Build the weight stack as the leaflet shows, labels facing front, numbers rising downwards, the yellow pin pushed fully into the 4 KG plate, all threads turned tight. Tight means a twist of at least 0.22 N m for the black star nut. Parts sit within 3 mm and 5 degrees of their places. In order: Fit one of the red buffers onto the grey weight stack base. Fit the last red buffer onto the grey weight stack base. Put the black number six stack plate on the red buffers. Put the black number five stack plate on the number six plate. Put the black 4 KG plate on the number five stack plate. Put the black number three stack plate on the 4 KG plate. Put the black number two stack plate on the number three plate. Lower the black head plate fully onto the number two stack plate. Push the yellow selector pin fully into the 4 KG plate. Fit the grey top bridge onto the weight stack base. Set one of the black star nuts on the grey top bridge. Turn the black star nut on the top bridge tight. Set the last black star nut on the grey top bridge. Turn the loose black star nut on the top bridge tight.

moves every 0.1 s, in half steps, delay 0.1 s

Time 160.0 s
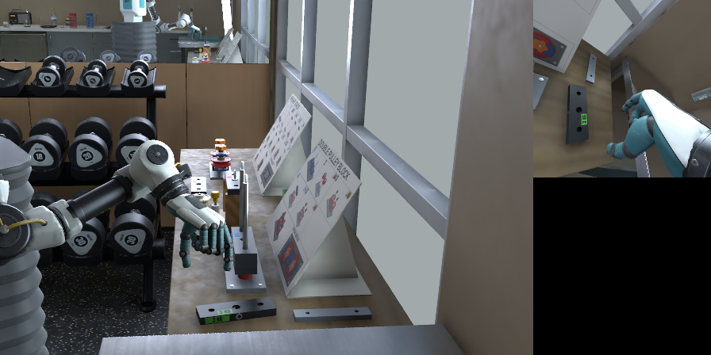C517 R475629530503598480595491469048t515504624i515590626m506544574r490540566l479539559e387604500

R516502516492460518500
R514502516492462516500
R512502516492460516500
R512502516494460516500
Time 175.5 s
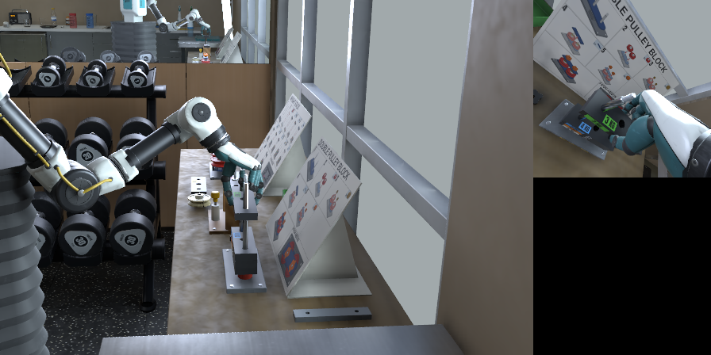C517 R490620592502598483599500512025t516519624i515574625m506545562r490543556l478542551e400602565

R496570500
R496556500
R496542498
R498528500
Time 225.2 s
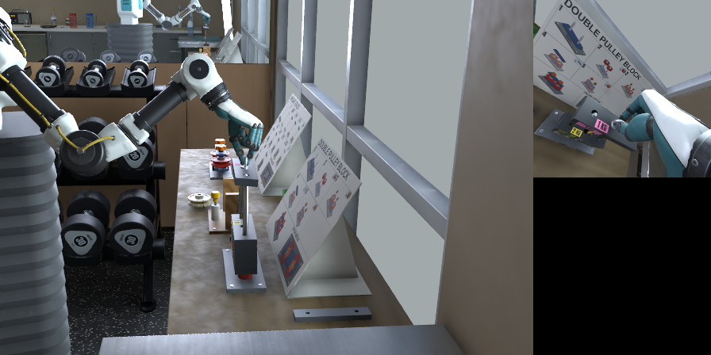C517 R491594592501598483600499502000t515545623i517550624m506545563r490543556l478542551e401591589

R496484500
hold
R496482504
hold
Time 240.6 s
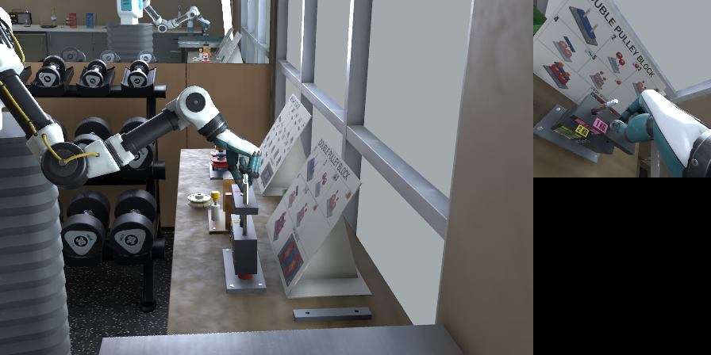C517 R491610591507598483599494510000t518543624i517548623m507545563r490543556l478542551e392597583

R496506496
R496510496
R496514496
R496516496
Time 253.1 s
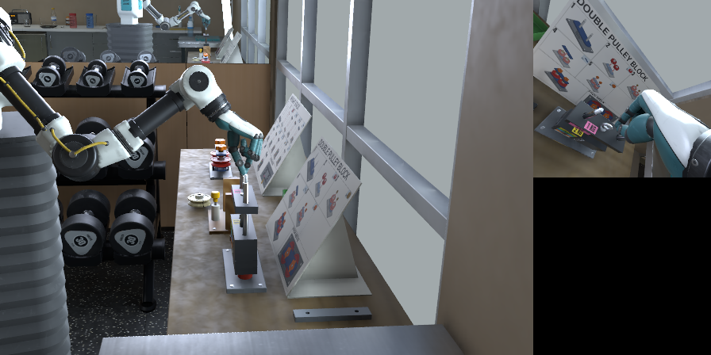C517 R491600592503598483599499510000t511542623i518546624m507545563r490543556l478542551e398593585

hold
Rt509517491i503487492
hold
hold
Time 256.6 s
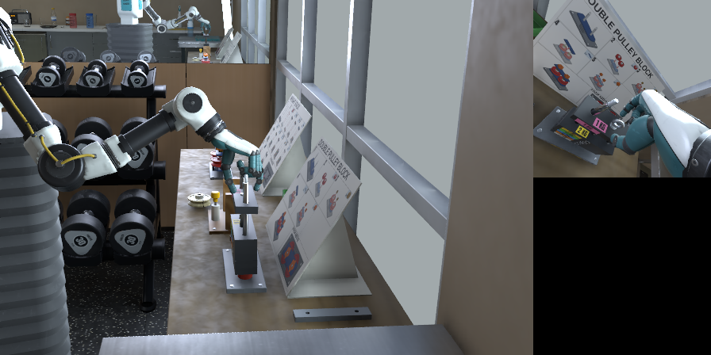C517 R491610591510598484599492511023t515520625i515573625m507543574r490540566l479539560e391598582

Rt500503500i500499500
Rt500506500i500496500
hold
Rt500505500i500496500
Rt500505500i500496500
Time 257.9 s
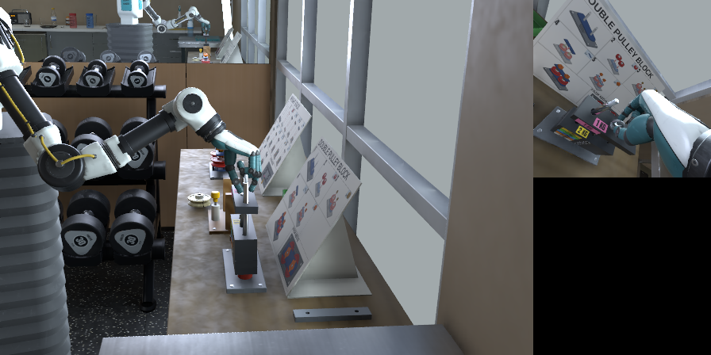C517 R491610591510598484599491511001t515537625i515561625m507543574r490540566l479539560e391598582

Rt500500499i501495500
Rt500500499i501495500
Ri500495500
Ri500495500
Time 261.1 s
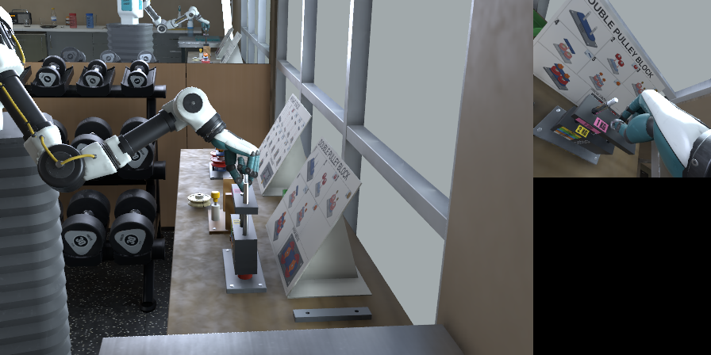C517 R491610591510598484599492511000t517544623i518549623m507545563r490543556l478541551e391598581

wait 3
R496484500
R494486500
hold
R494486500
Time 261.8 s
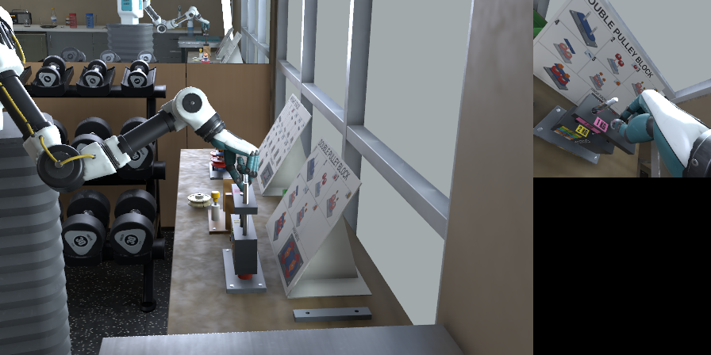C517 R490610591510598484599492511000t517544623i518549624m507545563r490543556l478541551e390598581

hold
R496484500
R496482500t501524488
R496480500
R496482500
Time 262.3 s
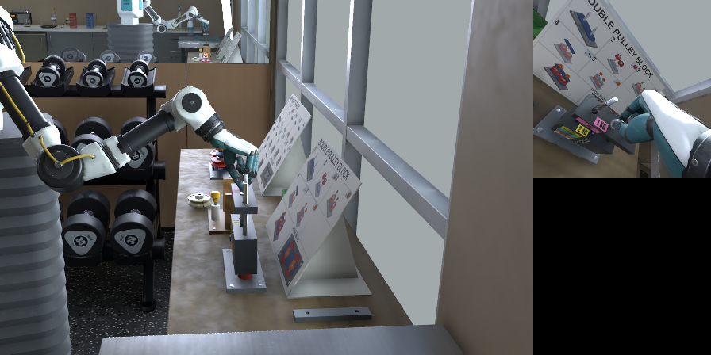C517 R490610591510598484599492511000t517544623i518549624m507545563r490543556l478541551e390598581

R496486500
hold
hold
R496488500i505476486
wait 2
R496492500
R496498500
R496502500
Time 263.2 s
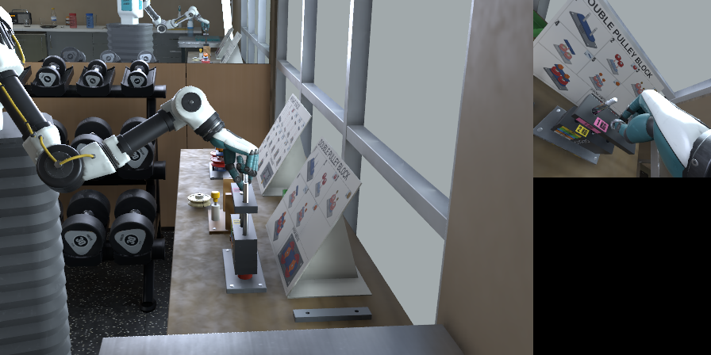C517 R490610591510598484599491511000t517544623i517549624m507545563r490543556l478541551e390598581

R496502500
R496502500
R496500500
R496498500
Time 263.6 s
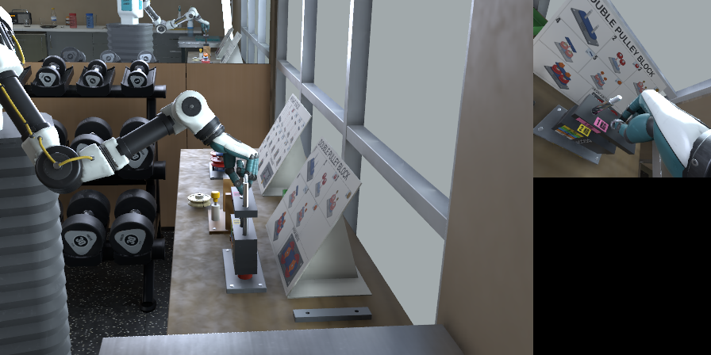C517 R490612591510598484599491511000t517544623i517549624m507545563r490543556l478541551e389598581

R496486500
hold
Rt500525488
hold
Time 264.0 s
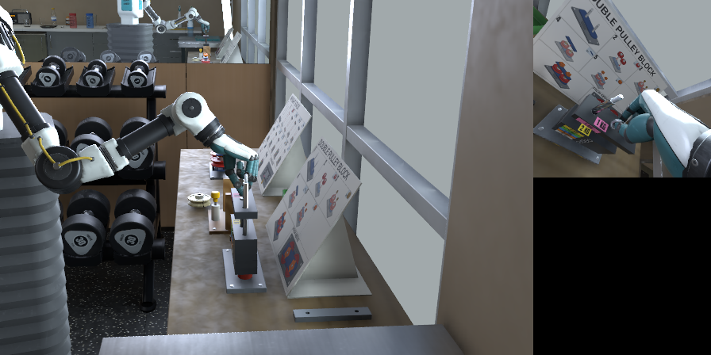C517 R490612591510598484599492511000t517544623i517549624m507545563r490543556l478541551e389599581

hold
R496490500
R496494500
R496498500
R496500502
R496502502
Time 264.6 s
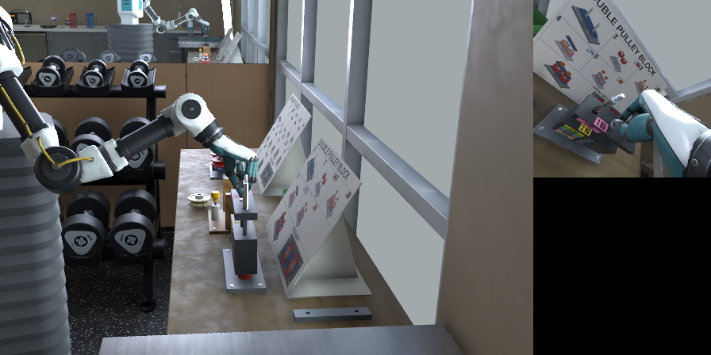C517 R490613591510598484599491511000t516544623i517550624m507545563r490543556l478541551e389599581

R496502502
R496500500
R496500500
hold
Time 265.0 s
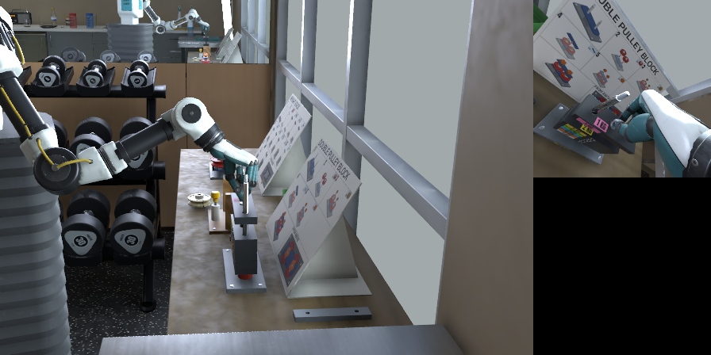C517 R490616591510598484599491511000t516544623i517549624m507545563r490543556l478541551e388599581

hold
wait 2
R496494500
R496498500
R496502500
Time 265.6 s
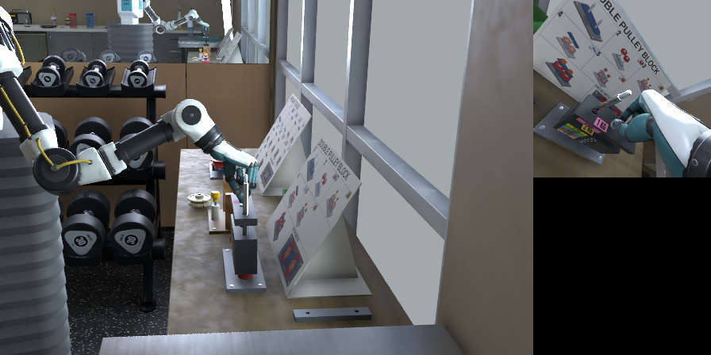C517 R490617591510598484599491511000t516544623i517549624m507545563r490543556l478541551e388600582

R496500500
R496500500
R496500500
R496502500
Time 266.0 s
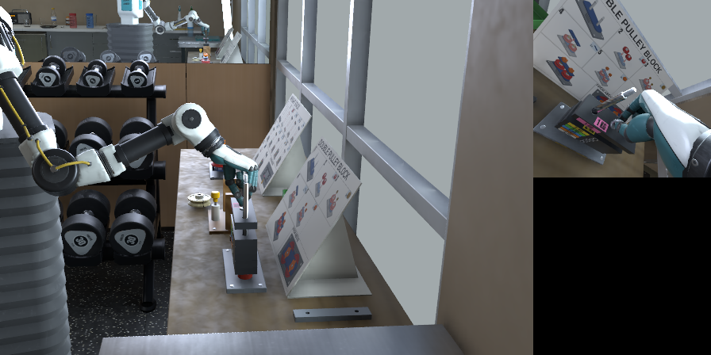C517 R490619591510598484599492511000t516544623i517550624m507545563r490543556l478541551e387600582

R496502500
hold
hold
hold
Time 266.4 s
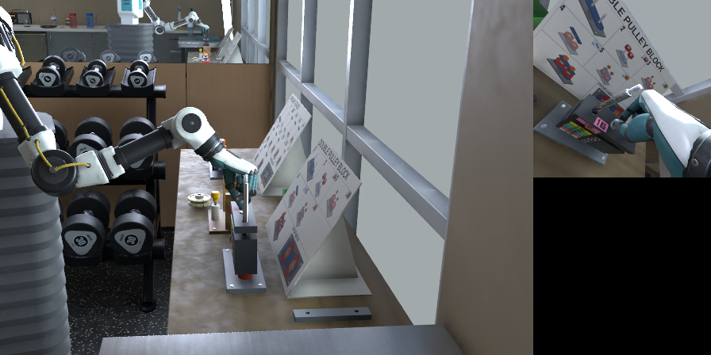C517 R490621591510598484599492511000t516544623i517550624m507545563r490543556l478541551e386601582

R496492500
R496496500
R496500500
R496502500
R496502500
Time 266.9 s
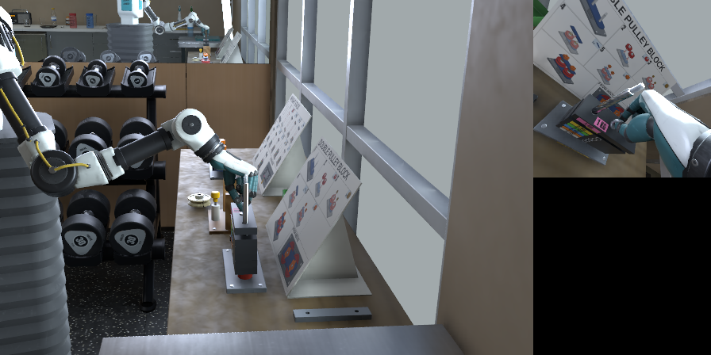C517 R490622591510598484599491511000t516544623i517550624m507545563r490543556l478541551e386601582

R496502500
R496500500
R496500500
hold
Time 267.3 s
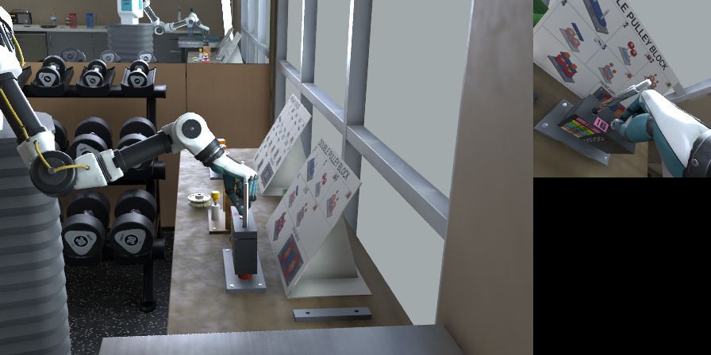C517 R490624591510598484599491511000t516544623i517550624m507545563r490543556l478541551e385602583

hold
R496492500
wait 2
R498494500
R500496500
Rt499525487
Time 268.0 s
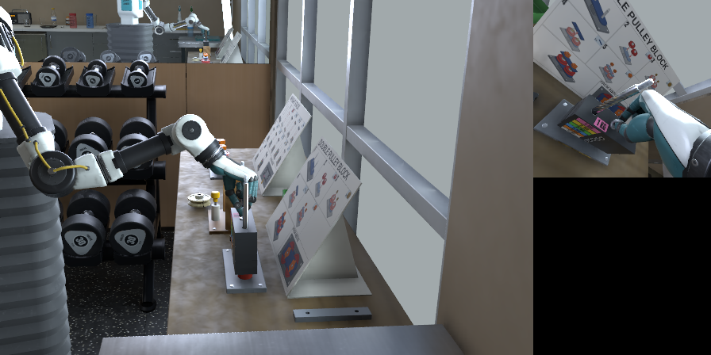C517 R490625591510598484599491511000t516544623i517549624m507545563r490543556l478541551e385602583

R498500498t502520491i504481490
Rt500507497i501493497
R498500498t500499500i500501500
Rt499487501i498513501m500501503r500499502l501498502
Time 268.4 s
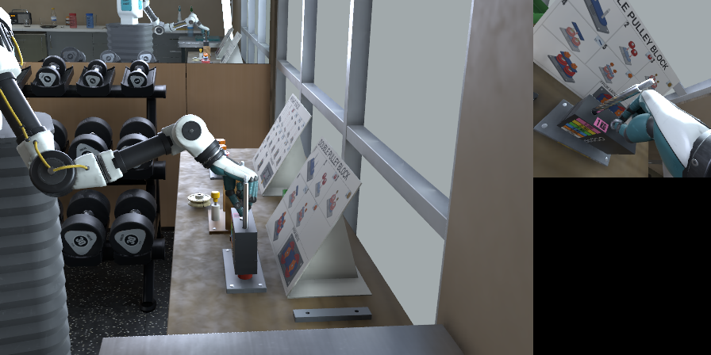C517 R490625591511598484599491511000t517543623i517550624m507545563r490543556l478541551e385602583

Rt498485501i498515501m500500505r500498506l501498505
Rt498485500i498515501m500499508r500498504l501498505
R496500502500500500500t499492500i499507501m500499505r500497504
Rt500497500r500498503l500500502
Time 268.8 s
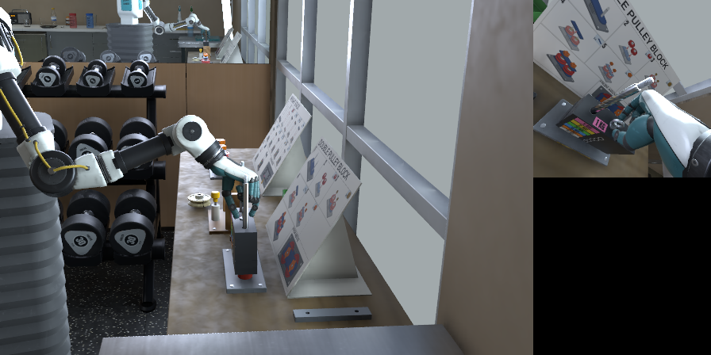C517 R491625590511598483599491511012t515527624i515566625m507544570r490541561l479539556e386601583

Ri500501500m499500502r500499503l500500502
hold
Rm500500502r500500502l500500502
Rm500500502r500500502
hold
Rr500501501
R498486502
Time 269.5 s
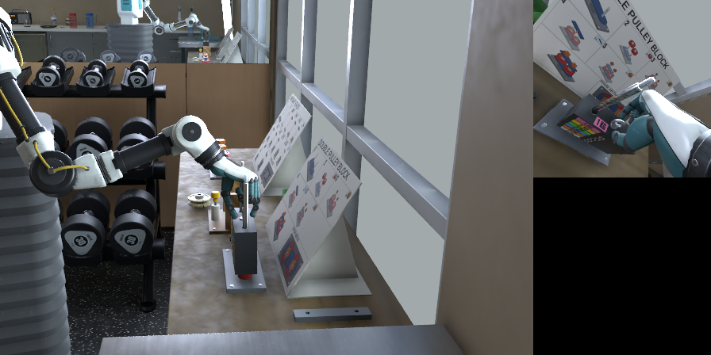C517 R490625591511598483599491511015t515526624i515567625m506544574r490539565l479539559e385602583

R498468502
R488450500
R468442499
R440444495
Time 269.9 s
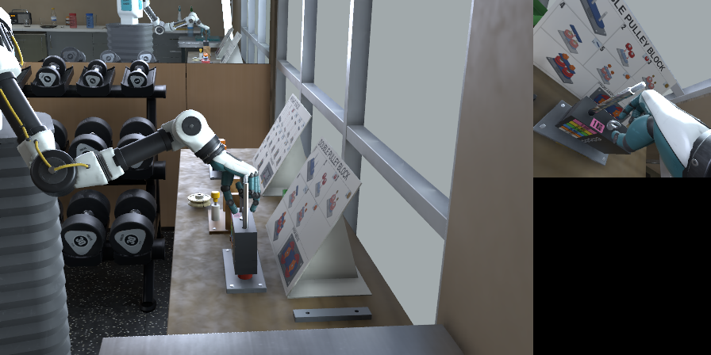C517 R490621591511598483599491511015t515526624i515568625m506544574r490540566l479539559e386601582

R412450490l500500501
R402462500500494500500t500488500i500512500
R412470522498484502500
R433480543498472502500
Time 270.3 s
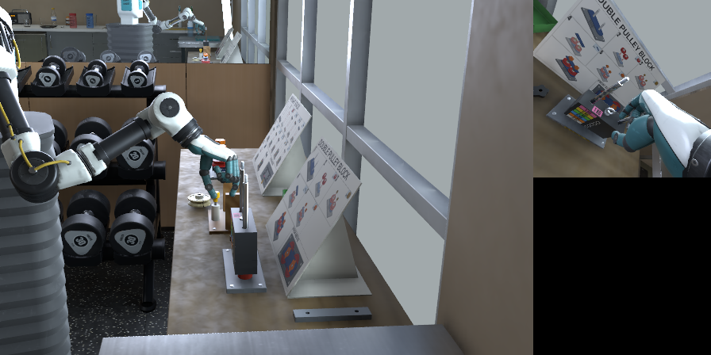C517 R476612589512598483599490512018t515524624i515570625m506544574r490540566l479539560e378599569

R453488557496464504500
R467494563496460502500t500499500
R475494564496458502500
R477494562496456498500
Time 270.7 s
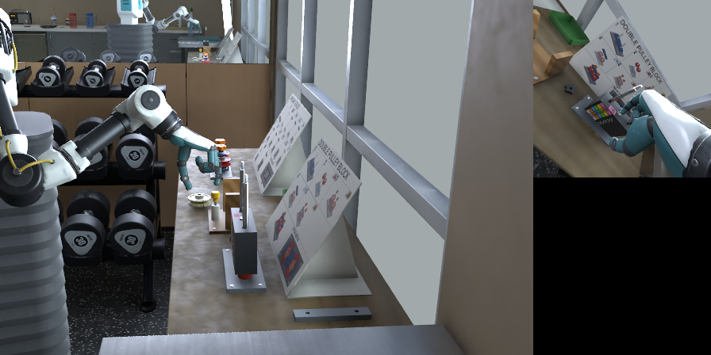C517 R466610598514598483594492533033t515514624i515579625m506544574r490540566l479539560e373600566

R479494558496458498500
R479494558496458496500
R479494556496458496500
R481496556496458494500
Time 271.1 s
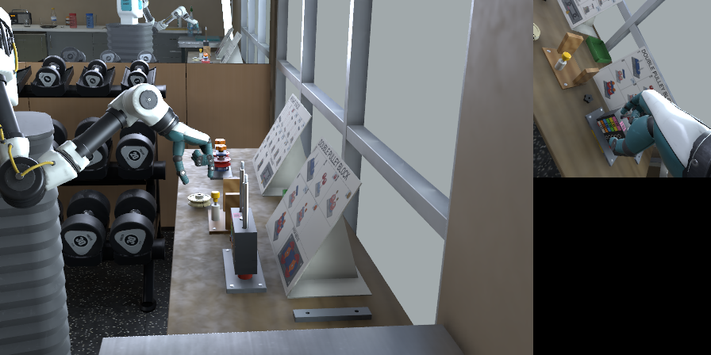C517 R462609609520597485581492558033t515514624i515580625m506544574r490540566l479539560e372603571

R485496554496460494500
R487496552496460492500
R487498552494460490500
R487500550494460490500
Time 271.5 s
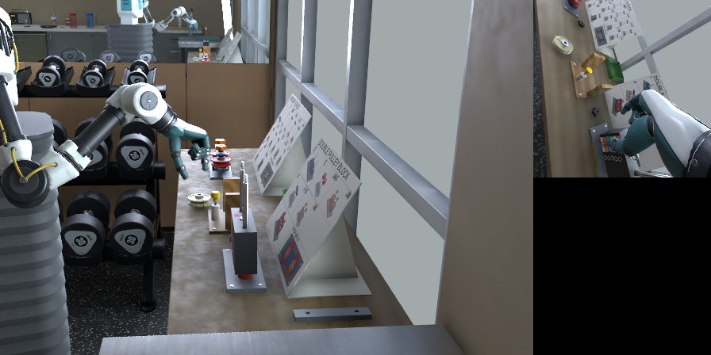C517 R459608620528595489562491578033t515514624i515580625m506544574r490540566l479539560e372606576

R489500550496460490500
R493500548496460490500
R495504546496460488500
R495506548496460486500
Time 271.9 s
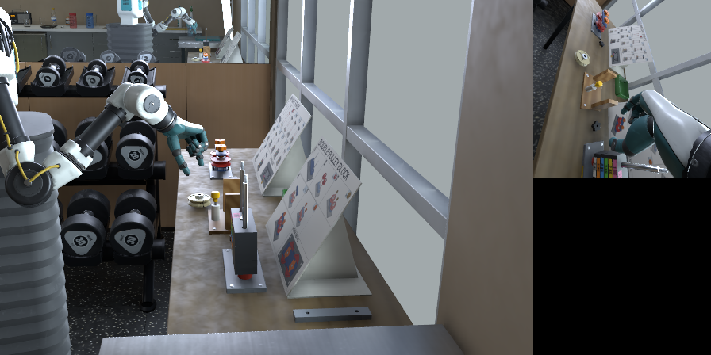C517 R458609629537593494538490592033t515514624i515580625m506544574r490540566l479539560e372608582

R497506548496460486500
R499508548496460486500
R501510546498462486500
R503514546498462486500
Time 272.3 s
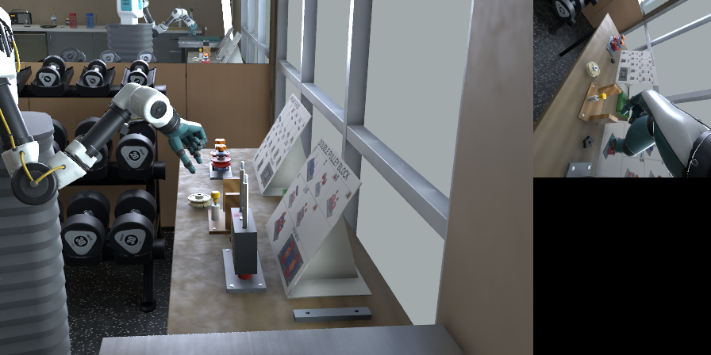C517 R458610638546589503512491599033t515514624i515580625m506544574r490540566l479539560e373610589

R505516546498462484500
R505520548496460484500
R505522548498460484500
R505524548498462484500
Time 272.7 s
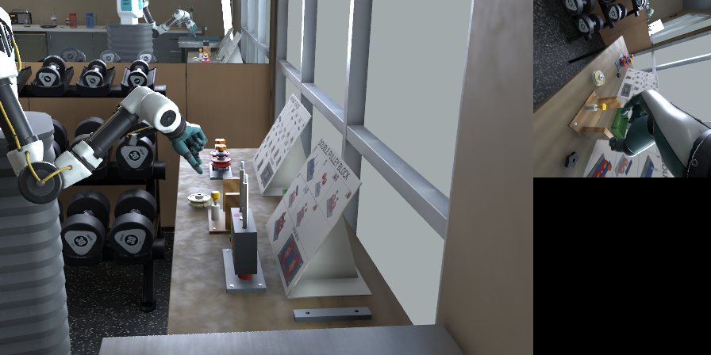C517 R459614647553584514485493599033t515514624i515580625m506544574r490540566l479539560e374610595

R507528546500462484500
R505534548500462484500
R505538548500462484500
R501540544500466484500
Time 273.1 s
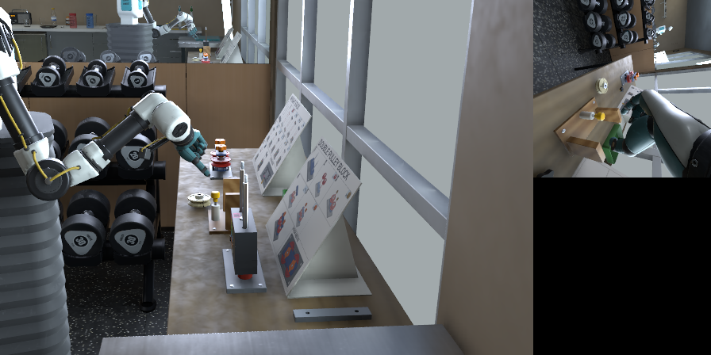C517 R461619656556578528460496592033t515514624i515580625m506544574r490540566l479539560e376610602

R501540534500474486500
R500534522500482492500
hold
R498502504
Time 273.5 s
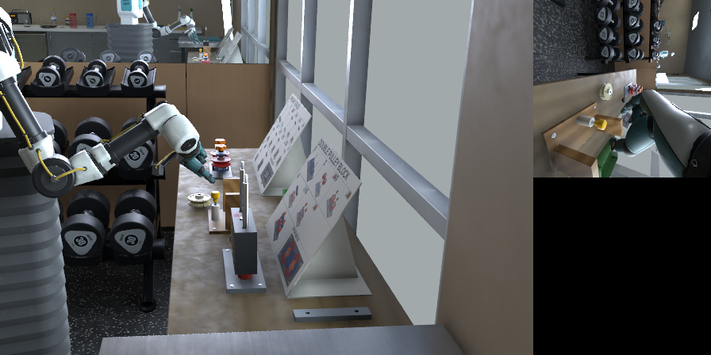C517 R461627664556573538444500583033t515514624i515580625m506544574r490540566l479539560e377610607

hold
hold
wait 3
R504518510
R510536518
